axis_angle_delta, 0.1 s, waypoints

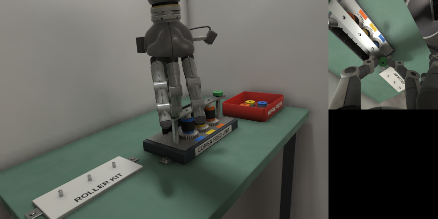R 600 8 121, 0 -1 -100, -87 50 0, 21, tips 0 -24 176, 30 120 160, 0 20 178, -30 120 161. Camera 180 319 276, 79 -54 -30, -58 -81 -9

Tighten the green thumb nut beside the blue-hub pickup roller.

position: 0.0 0.0 0.0; rotation: 0.00 0.00 -1.00 2.8; gripper: 0.7; thumb: 0.0 1.3 -0.5; index: 0.0 -0.6 0.4; middle: 0.0 -1.7 -0.7; ring: 0.0 -0.5 0.4
